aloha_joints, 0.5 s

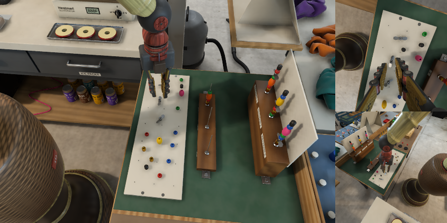R joints -15 19 31 94 0 35 101, 563 140 61, 0 0 -100, 100 6 0, 22. Torso joints 257. Camera 514 -365 665, 9 57 -82, 99 -16 -1
[-0.255, 0.327, 0.544, 1.646, 0.002, 0.618, 1.767, 0.17, 0.257]

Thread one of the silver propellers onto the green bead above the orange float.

[-0.254, 0.363, 0.565, 1.634, 0.003, 0.573, 1.764, 0.17, 0.257]
